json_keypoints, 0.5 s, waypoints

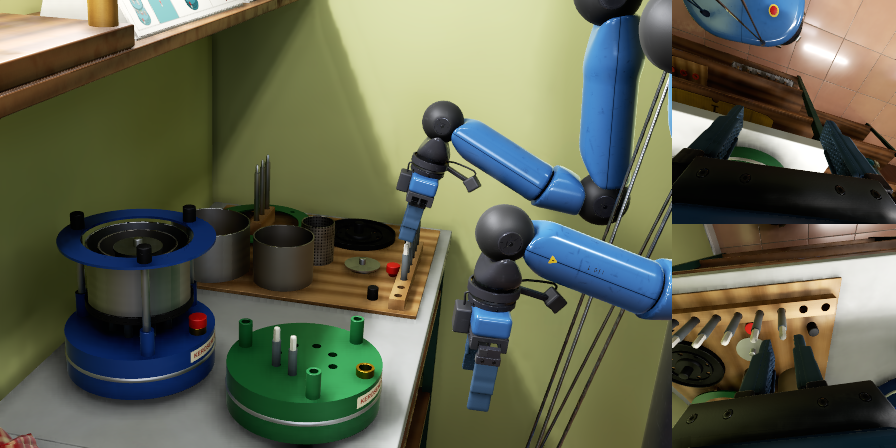R 377 -239 131, 21 -1 -98, 5 100 0, 26. L 281 235 100, 6 0 -100, 0 100 0, 94. Base. Camera 429 1271 719, 5 -93 -36, -100 -8 5
{"right": {"points": [352.1, -238.5, 248.0, 376.1, -262.2, 130.7, 378.1, -216.7, 130.7]}, "left": {"points": [274.5, 234.8, 219.8, 281.7, 292.0, 100.1, 281.3, 178.0, 99.9]}, "base": [0.0, 0.0, 0.000]}

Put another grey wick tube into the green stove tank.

{"right": {"points": [352.2, -239.2, 189.6, 376.1, -263.1, 72.2, 378.1, -217.6, 72.2]}, "left": {"points": [274.5, 234.9, 220.0, 281.7, 292.1, 100.3, 281.3, 178.1, 100.1]}}
